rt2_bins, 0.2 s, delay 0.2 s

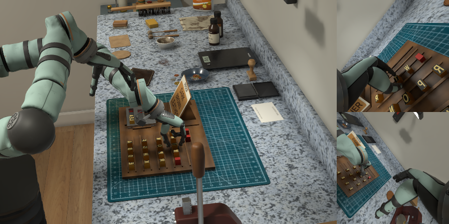R 419 -207 326, 0 0 -100, 100 0 0, 81, tips 13 -10 103, 18 89 104, 3 90 105. L 605 -66 37, 0 0 -100, -98 17 0, 13, tips 12 -21 104, 13 -57 105, 6 -36 62. Base. Camera 260 -1457 952, 20 85 -49, 96 -27 -6

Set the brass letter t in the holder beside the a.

0 128 128 128 128 128 128 0 128 128 128 128 128 128 128 128 128 128 128 128 128 128 128 250 129 126 128 129 131 128 128 128 128 128 128 128
